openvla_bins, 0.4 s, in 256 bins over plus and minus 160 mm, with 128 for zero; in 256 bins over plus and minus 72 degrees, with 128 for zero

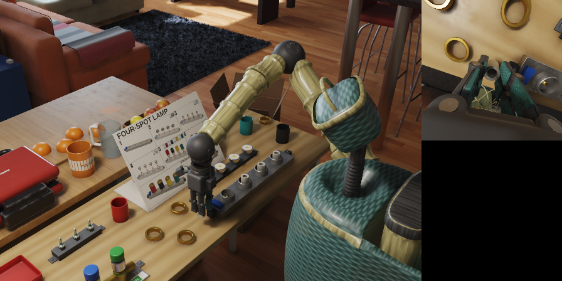R -30 215 1591, 0 84 54, 58 -44 69, 24. Base. Camera 1120, -1 -84 -54

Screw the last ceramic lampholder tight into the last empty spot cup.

151 93 156 127 105 112 1 128 128 128
